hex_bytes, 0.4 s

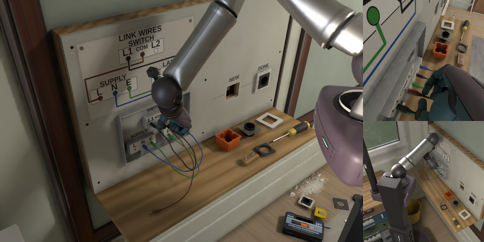R -49 614 831, -45 87 21, 77 26 59, 0, tips 18 36 107, 19 58 108, 7 43 74, -10 40 66, -22 39 59. Base. Camera 802, 0 57 82, 100 0 0

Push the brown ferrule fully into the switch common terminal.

81A7F780A800800800FE77F97D27F98097B77F7800800800800800800800800800800800800
